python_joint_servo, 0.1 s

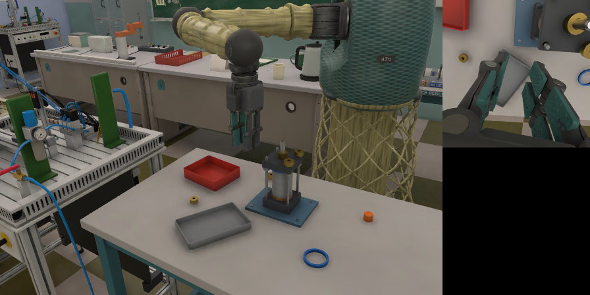R joints 99 63 82 100 -86 -89 71, 743 -419 218, 0 -1 -100, 58 82 -1, 30. Torso joints 672. Base. Camera 1600 -281 607, -88 -21 -43, -21 98 -5
arm.servo_j([1.725, 1.104, 1.426, 1.739, -1.509, -1.558, 1.244])
arm.gripper.move(0.030)
torso.move(0.672)
base.move(0.000, 0.000, 0.000)

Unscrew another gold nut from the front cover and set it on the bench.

arm.servo_j([1.748, 1.043, 1.422, 1.752, -1.477, -1.565, 1.674])
torso.move(0.671)
